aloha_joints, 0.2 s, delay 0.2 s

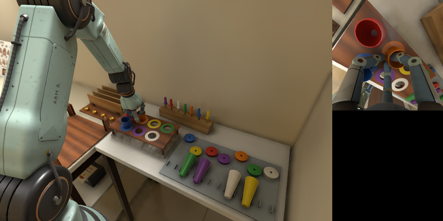R joints -29 27 112 -16 24 108, 430 236 99, 19 5 -98, 42 -91 4, 13, tips 0 -15 146, 13 8 146, -12 7 146. Torso joints 275. Base. Camera 11 -340 644, 59 55 -60, 65 -76 -5
[-0.509, 0.471, 1.952, -0.282, 0.424, 1.885, 0.09, 0.000, -0.015, 0.146, 0.013, 0.008, 0.146, -0.012, 0.007, 0.146, 0.275, 0.000, 0.000, 0.000]

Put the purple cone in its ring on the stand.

[-0.509, 0.437, 1.947, -0.261, 0.461, 1.861, 0.32, 0.000, -0.031, 0.147, 0.027, 0.016, 0.147, -0.026, 0.016, 0.146, 0.275, 0.000, 0.000, 0.000]
